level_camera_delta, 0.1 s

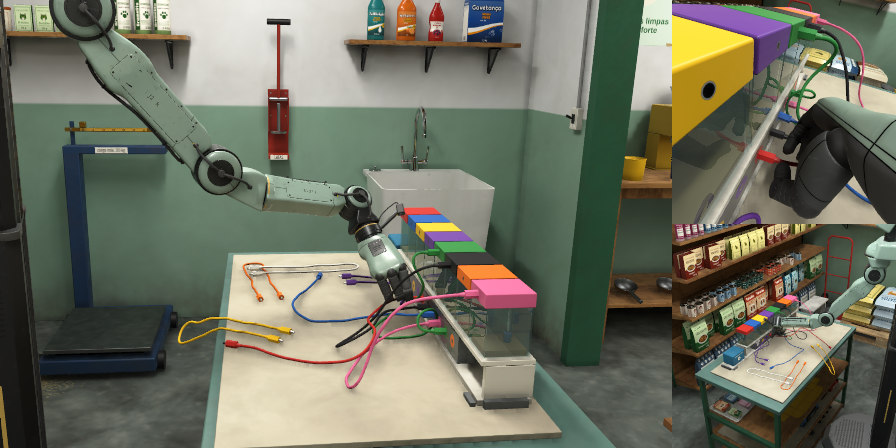R 175 537 1453, 40 91 5, 12 0 -99, 6, tips 22 39 129, 24 75 131, 8 52 89, -14 48 80. Base. Camera 595, 0 24 97, 100 -2 0

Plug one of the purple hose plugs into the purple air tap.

R489489506497493503499t500500500i500499500m500500500r500500500 B500500500
